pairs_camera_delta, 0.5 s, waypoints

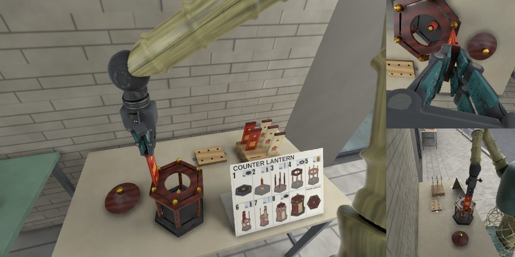R -138 53 516, 0 77 64, -100 -1 1, 11. Base. Head -15 37. Camera 764, 0 -79 -61

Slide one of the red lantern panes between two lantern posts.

position x=+0 y=+69 z=+73 rotation rx=-3.2 ry=+0.0 rz=+0.0 grip=-11 | base forward=+0 left=+0 turn_left=+0.0
